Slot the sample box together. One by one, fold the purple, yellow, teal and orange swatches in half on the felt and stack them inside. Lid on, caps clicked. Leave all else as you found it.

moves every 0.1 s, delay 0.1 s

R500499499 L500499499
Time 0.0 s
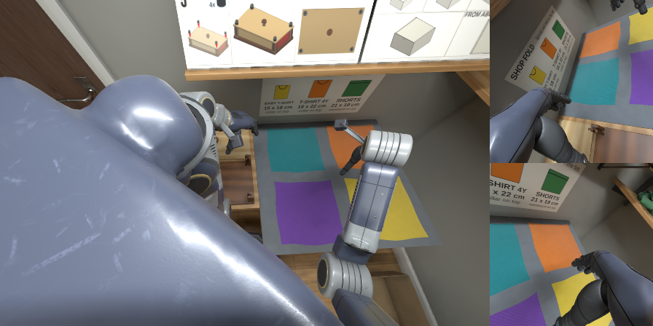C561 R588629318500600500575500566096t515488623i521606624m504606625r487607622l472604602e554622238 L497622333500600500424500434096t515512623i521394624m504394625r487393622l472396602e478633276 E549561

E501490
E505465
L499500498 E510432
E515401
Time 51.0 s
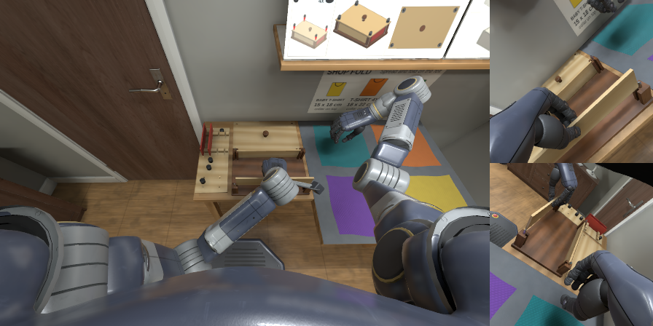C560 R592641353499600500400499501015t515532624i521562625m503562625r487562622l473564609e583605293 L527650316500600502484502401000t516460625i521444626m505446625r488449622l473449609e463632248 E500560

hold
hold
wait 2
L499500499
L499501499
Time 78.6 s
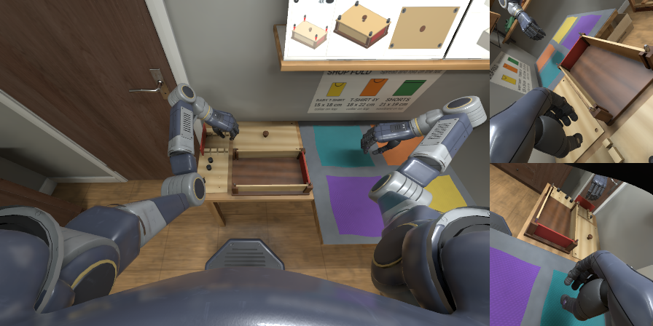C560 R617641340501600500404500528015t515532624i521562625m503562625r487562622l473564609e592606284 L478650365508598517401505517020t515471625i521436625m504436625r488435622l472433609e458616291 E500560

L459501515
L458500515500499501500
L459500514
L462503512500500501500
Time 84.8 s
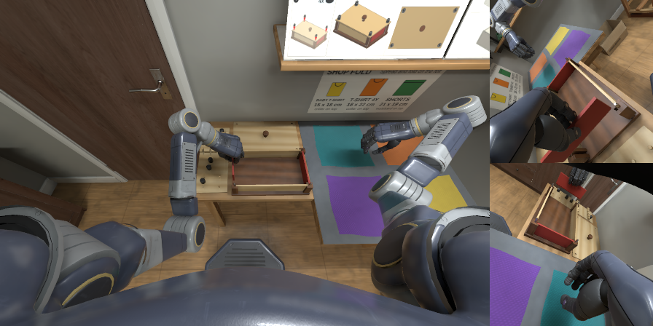C560 R617641340501600500404500528015t515532624i521562625m503562625r487562622l473564609e592606284 L488646333505598517401502515000t516461624i522445626m504448624r488451622l472450610e458630265 E500560

L499500499
hold
hold
L499500499499501499500
L499501500499502499500t499466482i497524488m501505498
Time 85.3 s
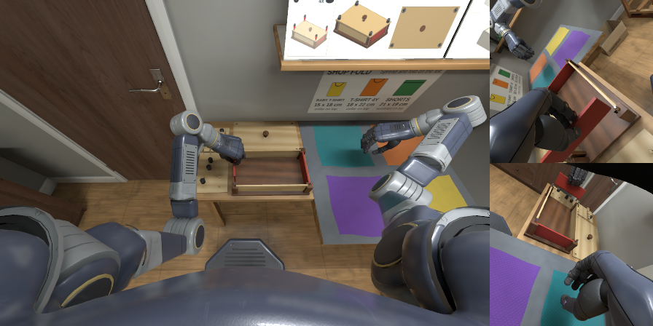C560 R617641340501600500404500528015t515532624i521562625m503562625r487562622l473564609e592606284 L489646333505598517401502515000t516461624i522445626m504448624r488451622l472450610e458630265 E500560

L499502501499503500500
L499502501498504500500
L499504500
L499506500
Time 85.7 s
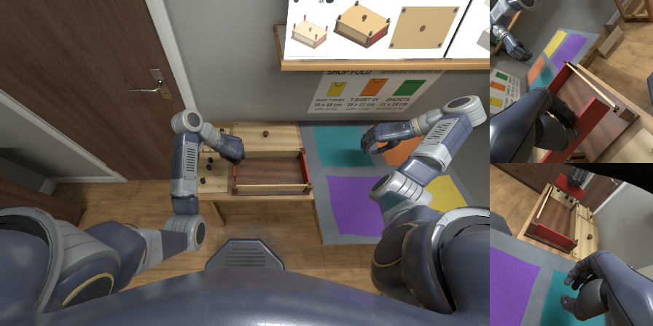C560 R617641340501600500404500528015t515532624i521562625m503562625r487562622l473564609e592606284 L489647333506599514402503519000t515461624i520445626m504447625r488451621l472450610e459629267 E500560

L499507499
L499506499
L499505499
L499504499
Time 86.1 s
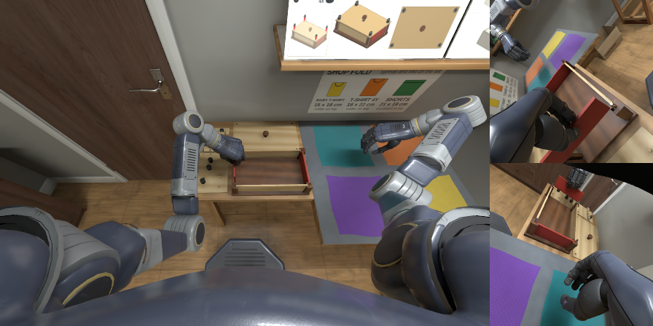C560 R617641340501600500404500528015t515532624i521562625m503562625r487562622l473564609e592606284 L489650333506599513402504520000t515461624i520445626m504447625r488452621l472450610e458629266 E500560

hold
hold
hold
L498500501499501500500
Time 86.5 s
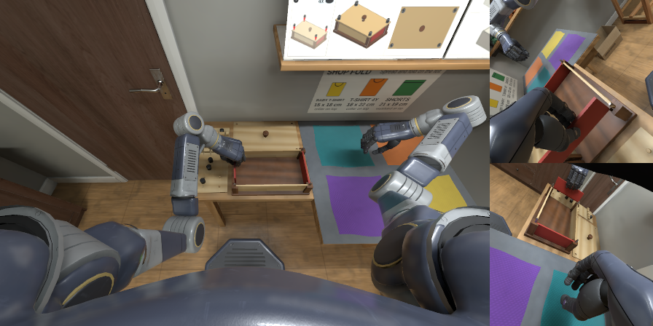C560 R617641340501600500404500528015t515532624i521562625m503562625r487562622l473564609e592606285 L489651333506599514402504520000t515461624i520445626m504447625r488452621l472450610e458630266 E500560

L498500501498501500500
L499500501497501500500e506496508
L499500502496502501500
L499500502497502501500
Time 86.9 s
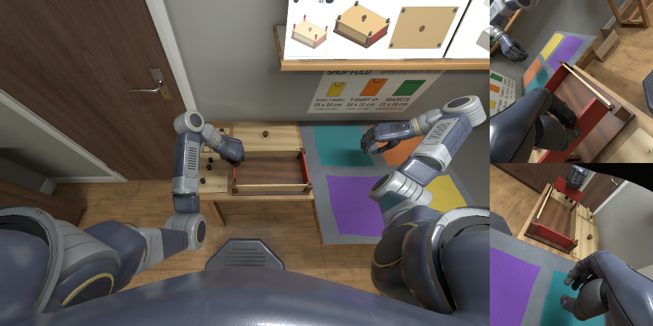C560 R617641340501600500404500528015t515532624i521562625m503562625r487562622l473564609e592606285 L489651333507599510403504522000t515461624i520445626m504447625r488452621l472450610e459629268 E500560

L498501501498501500500
L498501501499501500500
hold
hold
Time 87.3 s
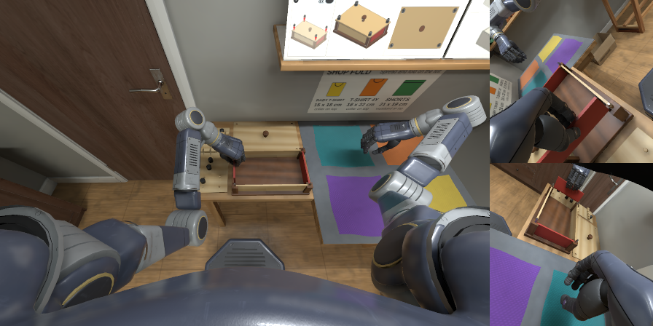C560 R617641340501600500404500528015t515532624i521562625m503562625r487562622l473564609e592606285 L489651333506600508403504524000t515461624i520444626m504447625r488452621l472450610e460628270 E500560

L499500500
L499499500
L499499499
L499498498
L500499499499500500500
L500499500498500500500
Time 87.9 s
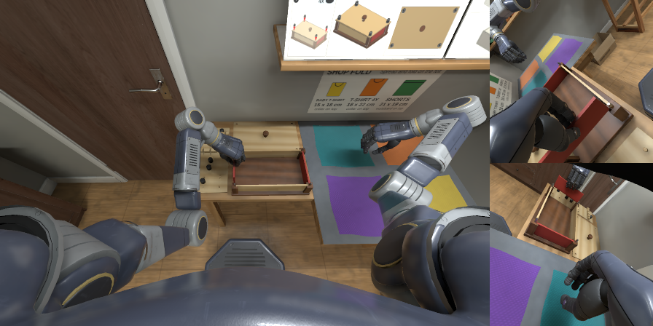C560 R617641340501600500404500528015t515532624i521562625m503562625r487562622l473564609e592606284 L489650333506600508403504524000t515461624i520445626m504447625r488452621l472450610e460628269 E500560

L499500500497501500500
L499500500497501499500
L499500501498501499500t499467483m500505498r501506497
L499500501498501500500
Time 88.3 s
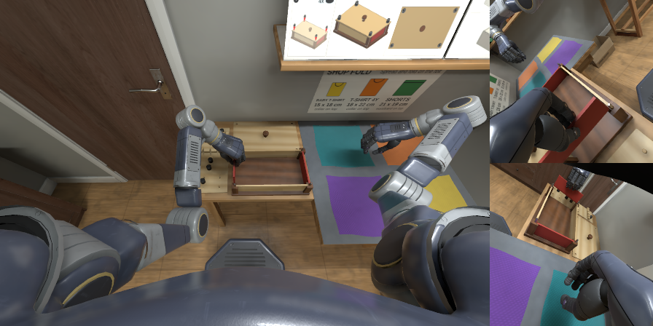C560 R617641340501600500404500528015t515532624i521562625m503562625r487562622l473564609e592606284 L489651333506600504403505525000t515461624i520445626m504447625r488452621l472450610e460627271 E500560

hold
hold
L499500498501500500500
L499500497502499500500
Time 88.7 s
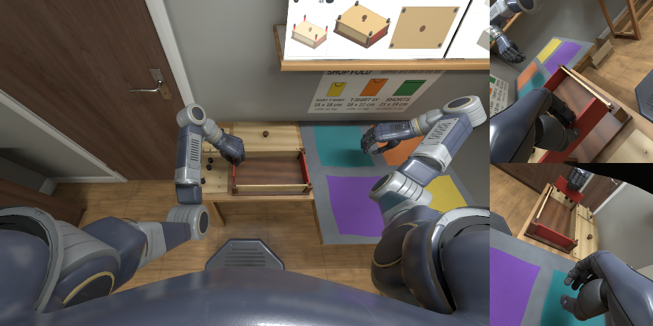C560 R617641340501600500404500528015t515532624i521562625m503562625r487562622l473564609e592606284 L489651334506600502403506525000t514461624i520445626m504447625r487452621l472450610e461626272 E500560

L499501497503499500500
L499501497503499500500
L500500498503499499500
L499500498502499499500
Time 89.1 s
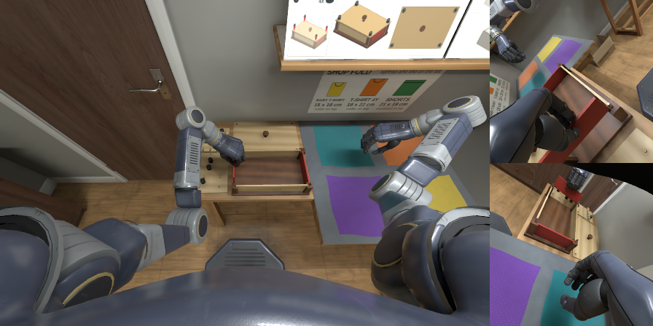C560 R617641340501600500404500528015t515532624i521562625m503562625r487562622l473564609e592606284 L489651333506600505403504525000t514461624i520445626m504447625r487451621l472450610e460628270 E500560

L499500498
hold
hold
hold
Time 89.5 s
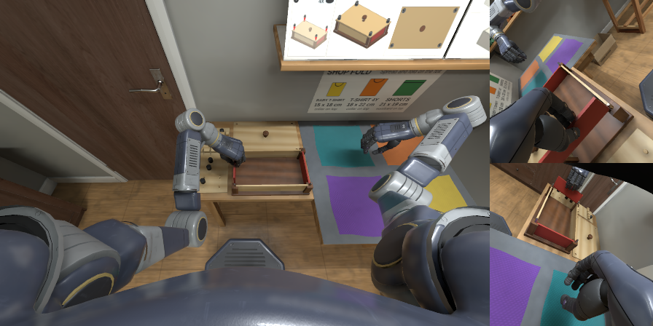C560 R617641340501600500404500528015t515532624i521562625m503562625r487562622l473564609e592606284 L489651333507600507403505524000t514461624i520445626m504447625r487451621l472450610e460628269 E500560

L499499499501500500500
hold
L499500500501499501500
hold
L498501499501500500500
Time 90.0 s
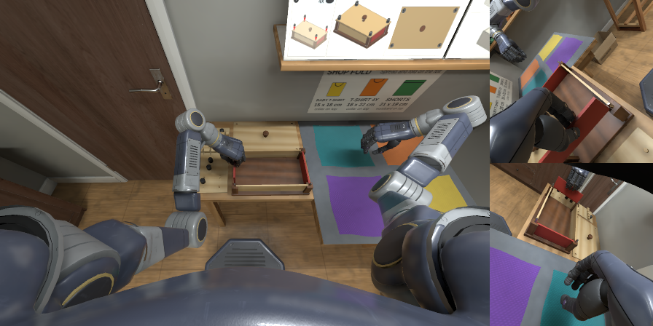C560 R617641340501600500404500528015t515532624i521562625m503562625r487562622l473564609e592606284 L489651333506599509403504523000t514461624i520445626m504447625r487451621l472450610e460628268 E500560

L498503499
L499503499
L499503499
hold
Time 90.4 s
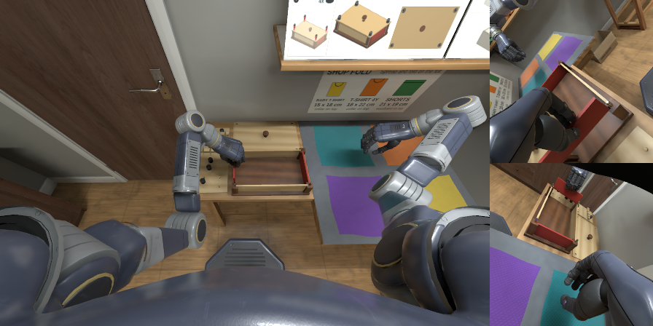C560 R617641340501600500404500528015t515532624i521562625m503562625r487562622l473564609e592606284 L489653333506599509403504523000t514461624i520445626m504447625r487451621l472450610e459629268 E500560

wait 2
L499501499
L499503499
L499505499
L499506500
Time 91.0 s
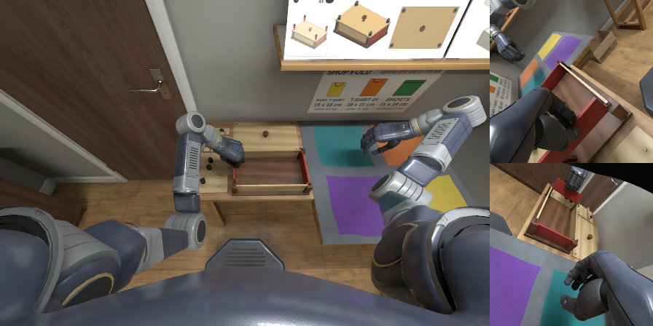C560 R617641340501600500404500528015t515532624i521562625m503562625r487562622l473564609e592606284 L489654333506599509403504523000t515461624i520445626m504447625r487451621l472450610e459629267 E500560

L499506501t499468483i499525487
L499505501
hold
hold
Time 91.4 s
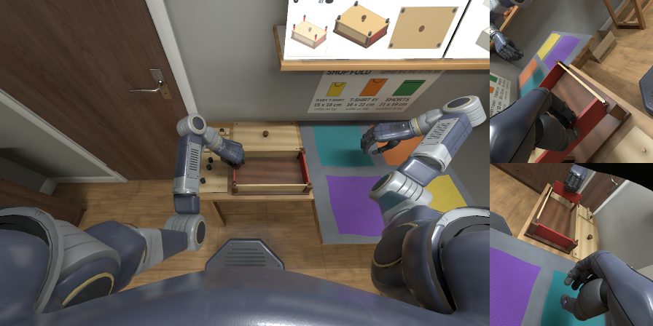C560 R617641341501600500404500528015t515532624i521562625m503562625r487562622l473564609e592606285 L489656333506599509403504524000t515461624i521444626m504447625r487452621l472450610e459629267 E500560

hold
hold
L499500501499499500500
L499499500498499500500
L499499499497500500500
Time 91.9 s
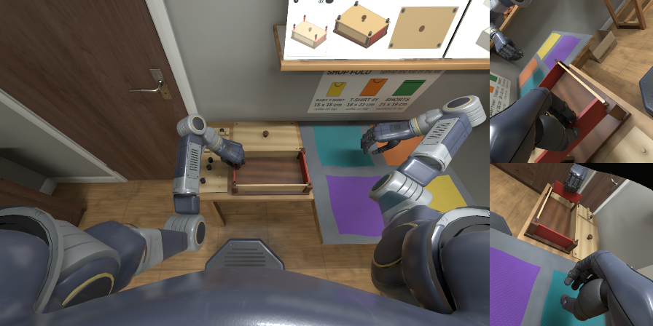C560 R617641341501600500404500528015t515532624i521562625m503562625r487562622l473564609e592606285 L489655333506599509403504523000t515461624i521444626m504447625r487452621l472450610e459629267 E500560

L499499498
L499499497498500500500
hold
hold
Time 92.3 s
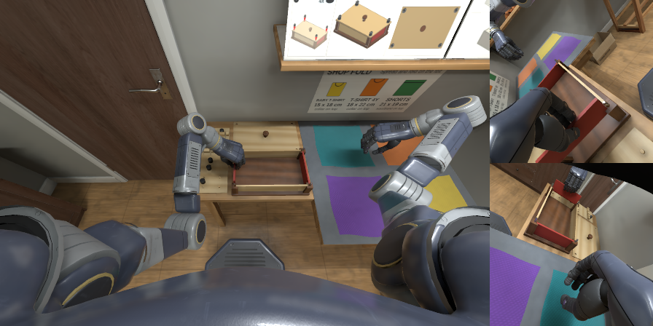C560 R617641340501600500404501528015t515532624i521562625m503562625r487562622l473564609e592606284 L489655332506600506403504523000t514461624i521445626m504447625r487451621l472450610e459629267 E500560

L499499498498500500500
L499499499496500500500
L499500500496500501500
L499500500496500501500
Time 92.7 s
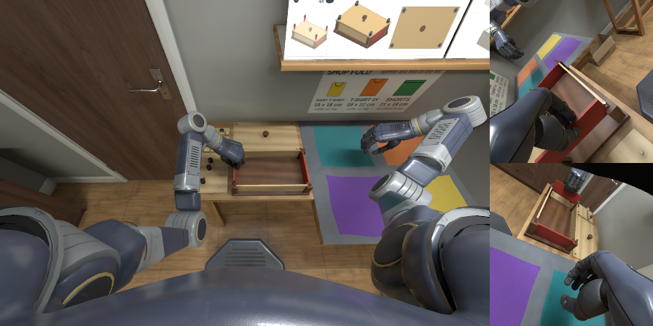C560 R617641340501600500404500528015t515532624i521562625m503562625r487562622l473564609e592606284 L489655332506600503403505522000t514461624i521445626m504447625r487451621l472450610e459628268 E500560

L500500499
L499502498
L499505498
L499506498
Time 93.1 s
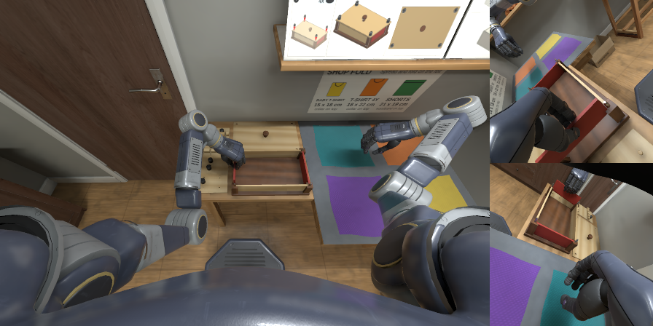C560 R617641340501600500404500528015t515532624i521562625m503562625r487562622l473564609e592606284 L489656333505600501403505522000t514461624i521445626m504447625r487451621l472450610e460628270 E500560

L499506497
L499505497
hold
hold
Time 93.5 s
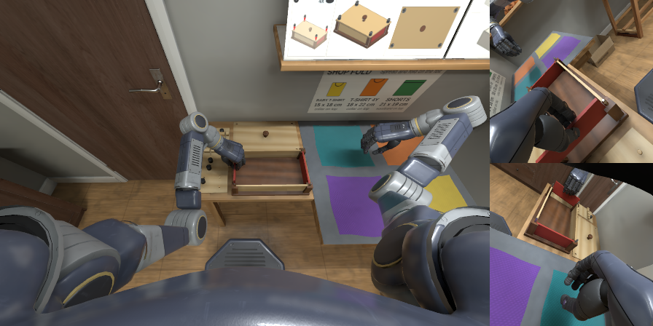C560 R617641340501600500404500528015t515532624i521562625m503562625r487562622l473564609e592606284 L489658333505600500403505522000t514461624i521445626m504447625r487451621l472450610e459628269 E500560

hold
L499502497
L499504497
L499507497t500468484i498526487m500505498r502508496
L499509497
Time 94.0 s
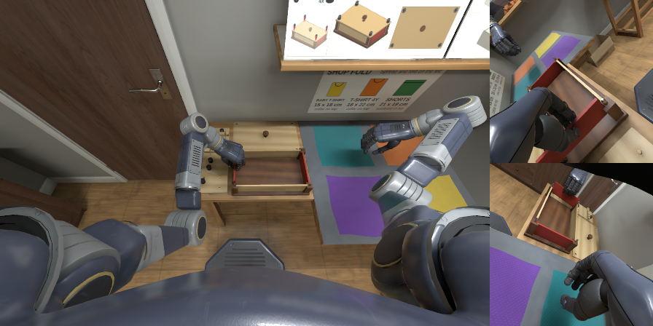C560 R617641340501600500404500528015t515532624i521562625m503562625r487562622l473564609e592606284 L489659333505600501403505522000t514461624i521445626m504447625r487451621l472450610e459628269 E500560

L499509497500501500500
L499509497
L499509497
L499509497
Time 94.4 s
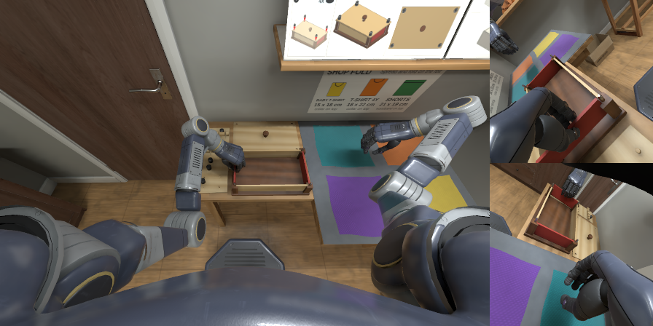C560 R617641340501600500404500528015t515532624i521562625m503562625r487562622l473564609e592606284 L489663333505600501403505523000t514461624i521445626m503447625r487452621l472450610e459628268 E500560

L499510497
L499509497
L499507497
L499506497
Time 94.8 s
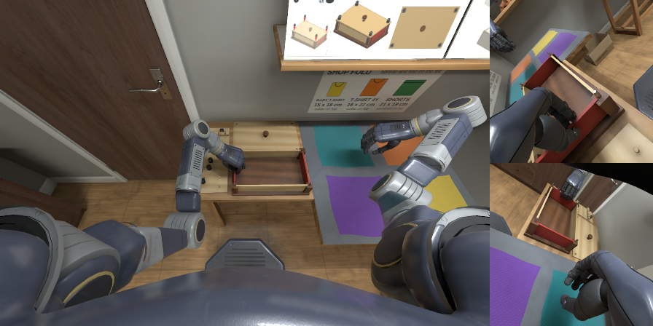C560 R617641340501600500404500528015t515532624i521562625m503562625r487562622l473564609e592606284 L489667333505600501403505523000t514461624i521445626m503447625r487452621l472450610e459629268 E500560

hold
L499503498500500501500
hold
hold
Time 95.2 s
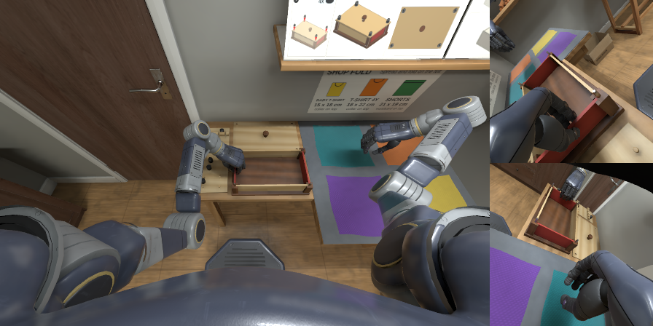C560 R617641340501600500404500528015t515532624i521562625m503562625r487562622l473564609e592606284 L489667333504600502403504523000t514461624i521445626m503448625r487452621l472450610e458629268 E500560

Lt499483494i499513495m501502499r501503498
Lt499500500i499500500m500501500r500501500
Lt500501500i500498500m500498500r500498500l500498500
Lt500502500i500497500m499497500r500497500l500497500
L498502498t500503500i500496500m500496500r500496500l500495500
Lt500507500i500492500m500491500r500489500l500488500
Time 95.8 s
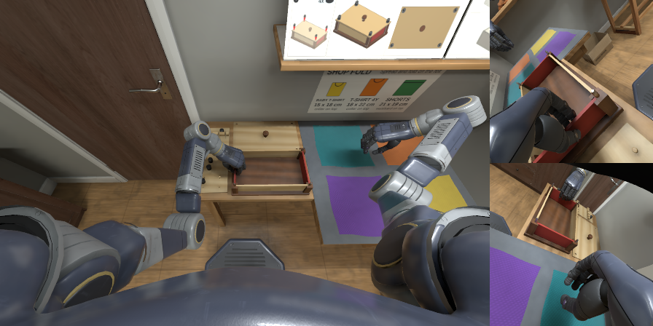C560 R617641340501600500404500528015t515532624i521562625m503562625r487562622l473564609e592606284 L489668333504600501403504523005t514464625i521442626m503445625r487449621l473448610e458629267 E500560

Lt500507500i500493499m500491500r501491500l500488500
Li500496499m501493500r501492500l500492500
Lt501502500r500493500l500494500
hold
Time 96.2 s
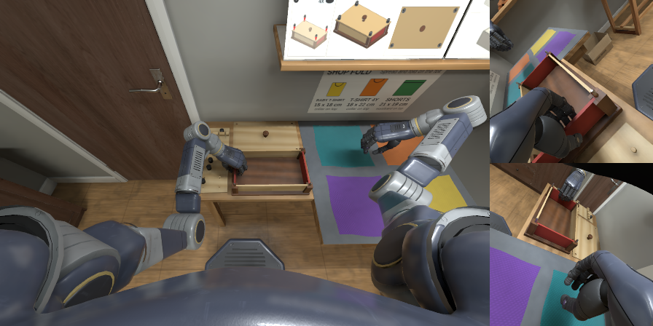C560 R617641340501600500404500528015t515532624i521562625m503562625r487562622l473564609e592606284 L489668332504600501403504523020t514471624i521435625m504436625r488439621l473436610e458629267 E500560

hold
Lr500499500
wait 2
L499493499t500507500i500493500m500492500r500493500l500493500
L500486500
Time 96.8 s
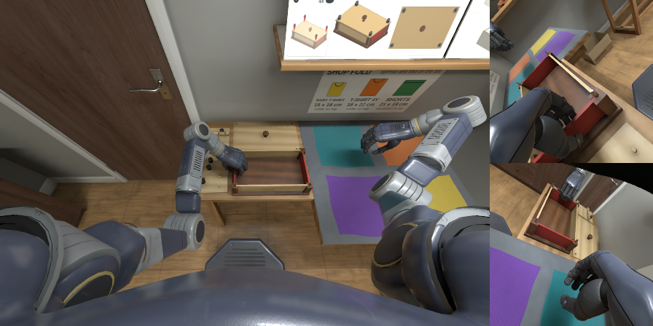C560 R617641340501600500404500528015t515532624i521562625m503562625r487562622l473564609e592606284 L489668333504600501403504523021t515471625i521435625m504436625r487435621l472433610e458629267 E500560

L500478500m500494500
L499472499
L499471497500499499500
L499473496500498499500
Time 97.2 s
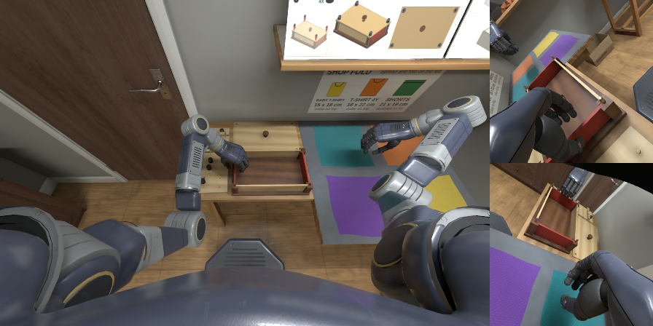C560 R617641340501600500404500528015t515532624i521562625m503562625r487562622l473564609e592606284 L489659333504600501403504523034t515478625i521429625m504428625r487428621l472426610e459628269 E500560

L500476493500493501500
L500479490499488502500
L499481487499485502500e504503488
L499483487499485502500
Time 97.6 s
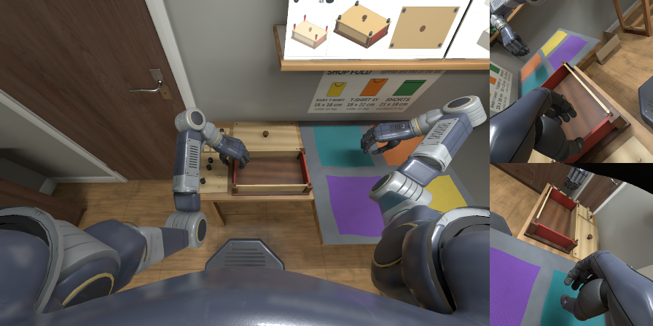C560 R617641340501600500404500528015t515532624i521562625m503562625r487562622l473564609e592606284 L489648330503600501401503512034t515478625i521428625m504428625r487428621l472426610e459629268 E500560

L499486489499488501500
L499490492499492501500
L499495496499496501500
hold
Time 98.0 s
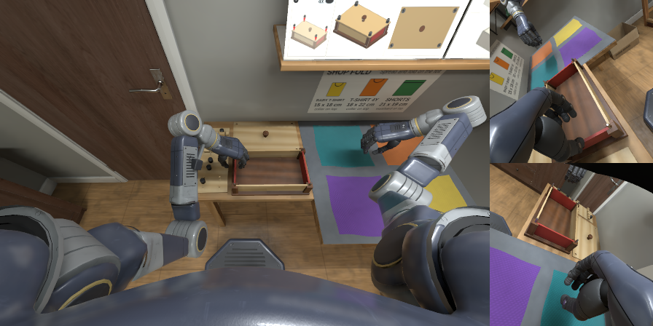C560 R617641340501600500404500528015t515532624i521562625m503562625r487562622l473564609e592606284 L489642326501600501400501494034t515478625i521428625m504428625r487428621l472426610e460630263 E500560

hold
hold
L499499498 E493497
E475489
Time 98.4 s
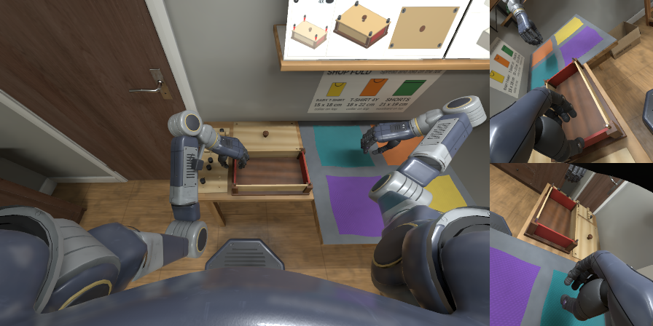C560 R617641340501600500404500528015t515532624i521562625m503562625r487562622l473564609e592606284 L489642326500600500400500493034t515478625i521428625m504428625r487428621l472426610e460630263 E500560

E447476
E416463
E387450
E364440
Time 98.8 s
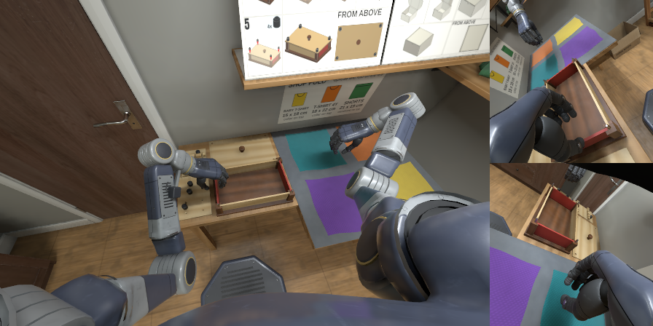C554 R587643364500600501400500503015t515532624i521562625m503562625r487562622l473564609e577608304 L466644319500600500405500469034t515478625i521428625m504428625r487428621l472426610e454632251 E486554

E349433
E342430
E345431
E356436
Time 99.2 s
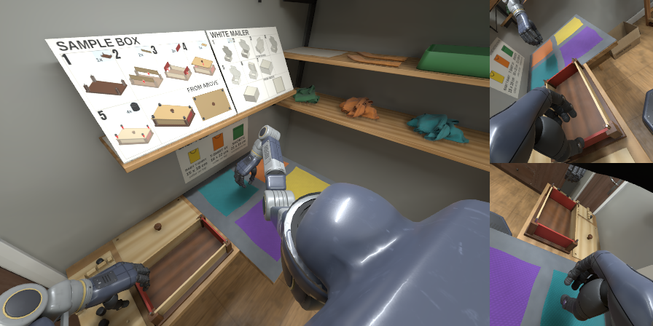C537 R488649388500600501418500442015t515532624i521562625m503562625r487562622l473564609e516615333 L419650278500600500443500418034t515478625i521428625m504428625r487428621l472426610e450638217 E449537

E376445
E403457
E436472
hold
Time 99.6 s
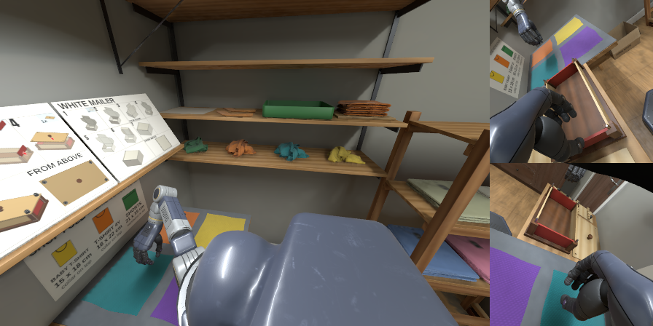C524 R409654360500600501458500409015t515532624i521562625m503562625r487562622l473564609e461620327 L405655231500600500492500400034t515478625i521428625m504428625r487428621l472426610e462643193 E419524

hold
hold
hold
hold
hold
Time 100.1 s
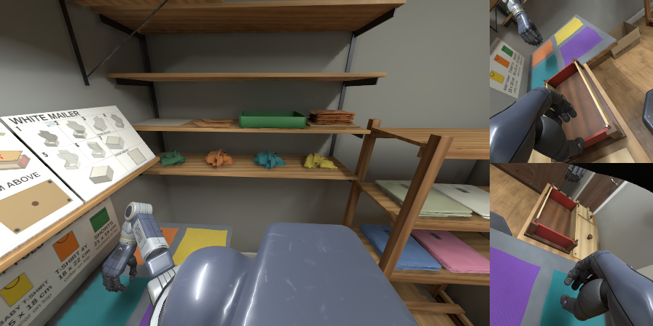C522 R399655352500600501466500406015t515532624i521562625m503562625r487562622l473564609e453621324 L405656224500600500500500400034t515478625i521428625m504428625r487428621l472426610e465644190 E414522

hold
R505499495500502500500t500491501i500509500m501509500r501510500l500509500e507506500 L503500501501497500500t500501500i500499500m500499500r500499500l500499500
R509500490500505500500t500490501i500511500m501510500l500510500e515514497 L506500503501493500500
R513501484500508500500t500491500r500509500l500509500e520520492 L510500506500490500500
R516501479500511500500m500504500r500504500e522523487 L512501508500488500500
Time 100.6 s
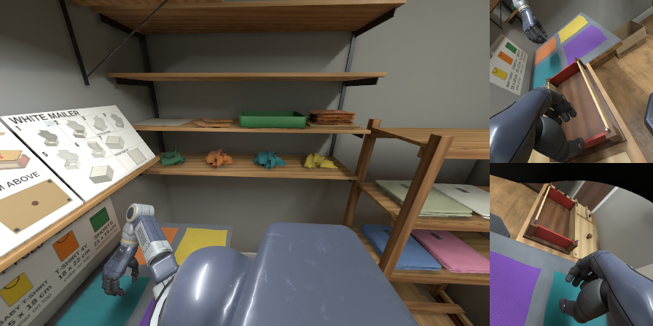C522 R402655350500600501461501408031t515524625i521570625m504570625r488570622l473572609e457623323 L406656225500600501507501400036t515478624i521428625m504428625r487427621l472425610e468645190 E414522

R517501477499511500500i500501500e522524483 L513501509500487500500
R517501478499511500500e519522481 L513501508500486501500
R517501478500511500500e518520479 L513501509500486501500
R517501478500512500500 L513502509500487500500
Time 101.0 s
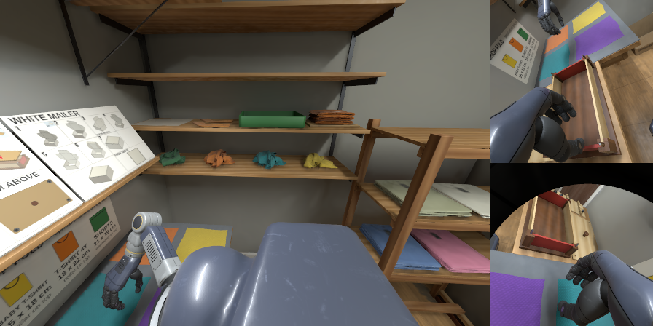C522 R408656340500600501446500416036t515522624i521572625m504572625r488573622l473575609e466634316 L411657229500600500527500404036t515479624i521427625m504427625r487427621l472425610e475647186 E414522

R517502478499512500500 L513502509501487500500
R517502479499511500500 L513501509501487500500
R517501479500511500500 L513501509500487500500
R517501478500511500500 L513501509500486500500
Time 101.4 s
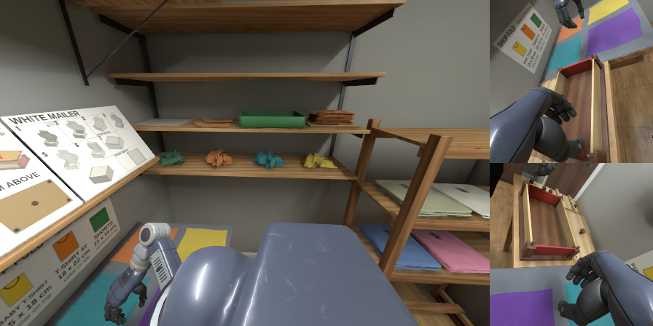C522 R415657332499600500432500427036t515522624i521572625m504572625r488573622l473575609e473641306 L417657233500600501546501411036t515479624i521427625m504427625r487427621l472425610e482648180 E414522

R517502478500511499500 L512501509500486500500
R517502478500511499500 L512501509500487500500
R517501478499511500500 L513501509500487500500
R518501478499511500500 L513501509501486500500
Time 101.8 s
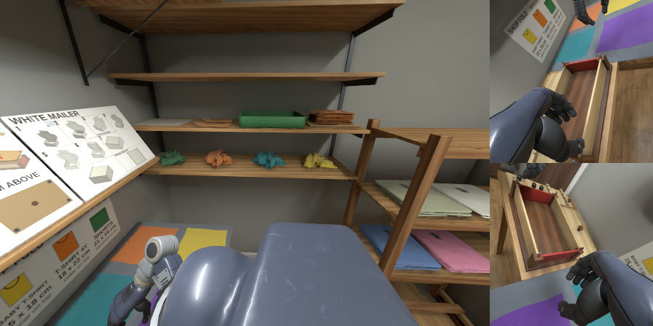C522 R422658322500600500420500440036t515522624i521572625m504572625r488573622l473575609e481646294 L422658238500600500563500422036t515479624i521427625m504427625r487427621l472425610e486648175 E414522

R517502479500511500500 L513501509501486500500
R517502479500511500500 L513501509500487500500
R517502479500511500500 L513502509500487500500
R517502478500511500500 L513502509500486500500
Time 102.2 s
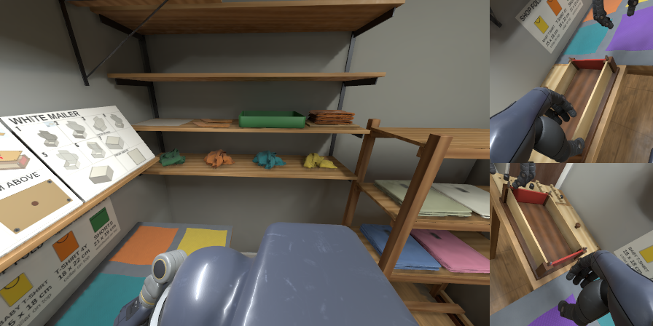C522 R429658313500600500411500454036t515522624i521572625m504572625r488573622l473575609e490648281 L427659242500600501578501437036t515479624i521427625m504427625r487427621l472425610e486648172 E414522

R517502478500511500500 L513501509500486500500
R517502479500511500500 L512501509500487500500
R514501483500509500500 L510501507500490500500
R510500488500506500500 L508500505500492500500
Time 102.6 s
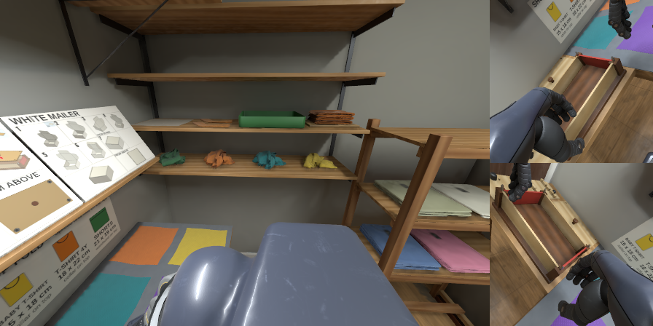C522 R436660304500600500405500470036t515522624i521572625m504572625r488573622l473575609e501646267 L432660246500600501589501454036t515479624i521427625m504427625r487427621l472425610e485648172 E414522

R505500494500503500500
hold
hold
hold
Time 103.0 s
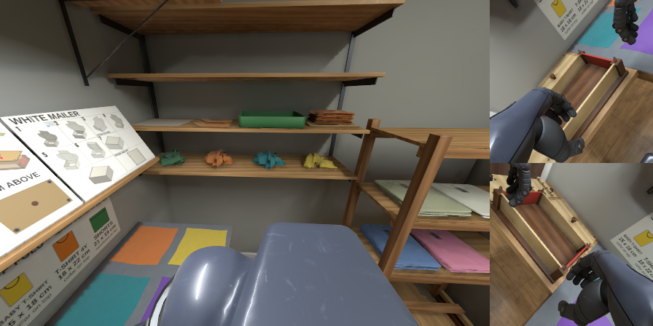C522 R438660302500600500404500474036t515522624i521572625m504572625r488573622l473575609e505644261 L433660247500600500591501458036t515479624i521427625m504427625r487427621l472425610e484648174 E414522

hold
B499498500
B498491500
B496480500
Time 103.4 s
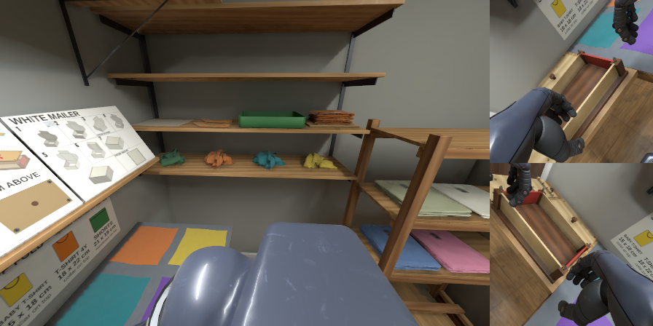C522 R438660302500600500404500473036t515522624i521572625m504572625r488573622l473575609e505644261 L433660248500600501591500458036t515479624i521427625m504427625r487427621l472425610e484648174 E414522

L502500503 B493470500
B490461500
B489453500
R502500501 B487446500
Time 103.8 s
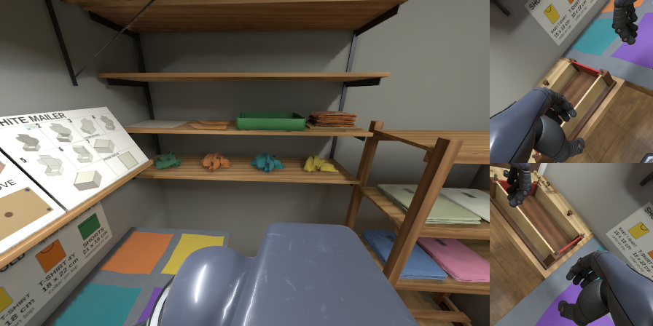C522 R438660303500600500404500473036t515522624i521572625m504572625r488573622l473575609e505644259 L434660248500600501591500458036t515479624i521427625m504427625r487427621l472425610e484648172 E414522

B486441500
B485438500
B485437500
B485438500
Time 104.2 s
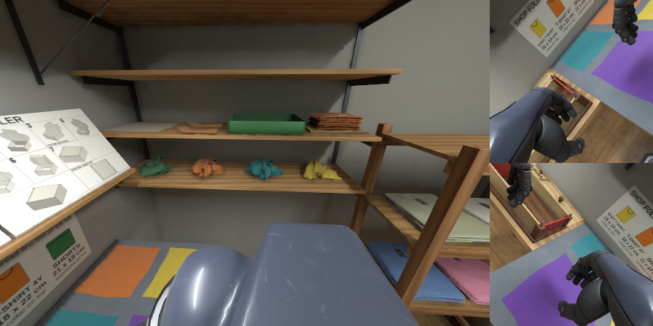C522 R438660302500600500404500473036t515522624i521572625m504572625r488573622l473575609e504644258 L433660247500600501591500458036t515479624i521427625m504427625r487427621l472425610e483648170 E414522

B486440500
B487444500
B488450500
B489457500
